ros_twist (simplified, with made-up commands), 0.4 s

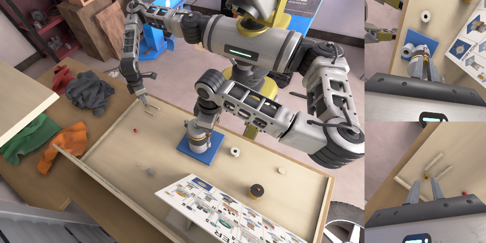R 289 -383 905, 0 0 -100, 51 86 0, 29. L 343 13 1041, 0 0 -100, 97 23 0, 12. Base. Camera 628 167 1586, -40 -38 -83, -55 83 -11

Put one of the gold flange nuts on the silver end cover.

right_twist: {linear: {x: 0.000, y: 0.000, z: 0.000}, angular: {x: 0.00, y: 0.00, z: 0.00}}
right_gripper: {position: 0.029}
left_twist: {linear: {x: 0.000, y: 0.000, z: 0.000}, angular: {x: 0.00, y: 0.01, z: -0.02}}
left_gripper: {position: 0.027}
cmd_vel: {linear: {x: 0.000, y: 0.000}, angular: {z: 0.000}}
